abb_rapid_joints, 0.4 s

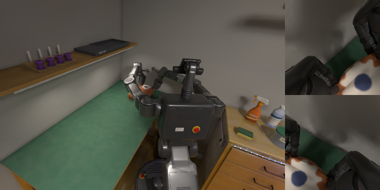R joints 98 2 -81 56 -108 79 -92, 634 78 81, -21 44 -87, 84 -37 -39, 2, tips 14 35 125, 21 52 126, 3 53 127, -12 47 122, -28 49 110. L joints 96 20 -69 39 84 -77 -18, 697 186 82, -21 5 -98, -79 58 20, 1, tips 14 -37 125, 21 -52 126, 2 -53 127, -13 -47 122, -28 -49 110. Torso joints 187. Base. Camera -639 358 776, 84 -12 -52, -9 -99 8
T_ROB_R: MoveAbsJ [97.9,1.9,-81.1,56.3,-107.8,78.8,-92.1], vmax, fine, tool0;
T_ROB_R: g_MoveTo 2.1;
T_ROB_R: Set_thumb [14.2,35.4,125.3];
T_ROB_R: Set_index [21.1,51.9,126.1];
T_ROB_R: Set_middle [2.9,52.9,126.8];
T_ROB_R: Set_ring [-12.3,47.1,122.1];
T_ROB_R: Set_little [-27.7,48.8,109.5];
T_ROB_L: MoveAbsJ [95.8,20.1,-69.0,39.4,84.3,-76.9,-17.7], vmax, fine, tool0;
T_ROB_L: g_MoveTo 0.6;
T_ROB_L: Set_thumb [14.3,-36.9,125.0];
T_ROB_L: Set_index [21.3,-51.5,126.0];
T_ROB_L: Set_middle [2.4,-53.5,126.5];
T_ROB_L: Set_ring [-12.9,-46.7,121.7];
T_ROB_L: Set_little [-28.0,-48.8,109.6];
Set_torso [186.9];
Set_base [0.0,0.0,0.0];

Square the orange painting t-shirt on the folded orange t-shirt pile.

T_ROB_R: MoveAbsJ [98.6,1.7,-80.8,56.0,-107.4,79.4,-92.4], vmax, fine, tool0;
T_ROB_R: g_MoveTo 0.0;
T_ROB_R: Set_thumb [20.6,80.4,101.4];
T_ROB_R: Set_index [18.5,26.0,113.4];
T_ROB_R: Set_middle [5.0,37.5,118.8];
T_ROB_R: Set_ring [-12.3,47.0,122.1];
T_ROB_R: Set_little [-27.8,49.2,109.5];
T_ROB_L: MoveAbsJ [96.2,20.1,-68.8,39.5,84.2,-77.5,-17.6], vmax, fine, tool0;
T_ROB_L: g_MoveTo 0.0;
T_ROB_L: Set_thumb [20.4,-79.0,101.6];
T_ROB_L: Set_index [18.4,-26.0,113.0];
T_ROB_L: Set_middle [5.1,-38.6,118.5];
T_ROB_L: Set_ring [-12.8,-47.3,121.6];
T_ROB_L: Set_little [-27.9,-48.7,109.6];
